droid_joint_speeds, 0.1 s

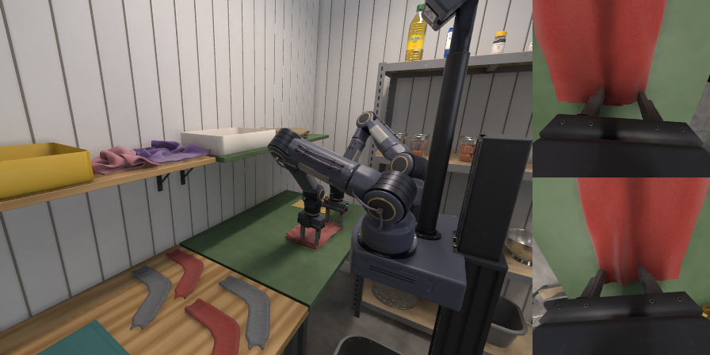R joints 32 51 18 122 -91 32 -18, 363 -256 27, 3 0 -100, 99 -10 3, 60. L joints -6 73 27 104 -81 46 -2, 384 -25 26, 3 0 -100, -100 9 -3, 60. Torso joints 589. Base. Camera -39 904 585, 56 -79 -27, -82 -58 1

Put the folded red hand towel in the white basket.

[-0.01, 0.03, -0.01, -0.03, 0.00, 0.00, 0.00, 0.45, -0.01, 0.03, -0.03, -0.01, -0.03, -0.02, 0.02, 0.45, 0.000, 0.000, 0.000, 0.00]
